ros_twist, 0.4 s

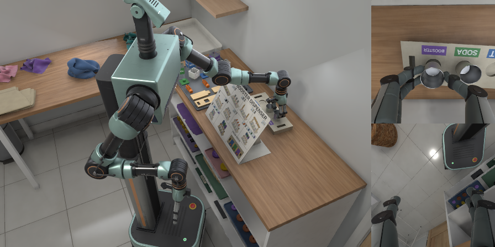R 206 -280 91, 0 -11 -99, 9 99 -11, 126, tips 0 -75 146, 12 74 147, -12 74 147. L 596 403 80, 3 0 -100, -52 85 -2, 35, tips 0 27 145, 12 -25 146, -12 -26 146. Base. Camera 450 -954 1315, -20 68 -71, 97 22 -6

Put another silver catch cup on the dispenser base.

right_twist: {linear: {x: 0.000, y: 0.000, z: 0.000}, angular: {x: 0.00, y: 0.00, z: 0.00}}
right_gripper: {position: 0.126}
right_thumb: {thumb_x: 0.000, thumb_y: 0.000, thumb_z: 0.000}
right_index: {index_x: 0.000, index_y: 0.000, index_z: 0.000}
right_middle: {middle_x: 0.000, middle_y: 0.000, middle_z: 0.000}
left_twist: {linear: {x: 0.000, y: 0.000, z: -0.023}, angular: {x: 0.02, y: 0.03, z: 0.00}}
left_gripper: {position: 0.020}
left_thumb: {thumb_x: 0.000, thumb_y: 0.000, thumb_z: 0.000}
left_index: {index_x: 0.000, index_y: 0.000, index_z: 0.000}
left_middle: {middle_x: 0.000, middle_y: 0.000, middle_z: 0.000}
cmd_vel: {linear: {x: 0.000, y: 0.000}, angular: {z: 0.000}}
